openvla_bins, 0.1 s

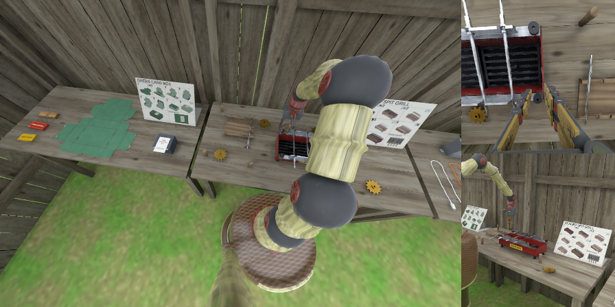R 322 -142 926, 1 47 88, -98 -15 9, 30. Base. Camera 918, 0 -47 -88

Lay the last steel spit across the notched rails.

111 121 134 128 128 128 58 128 128 128
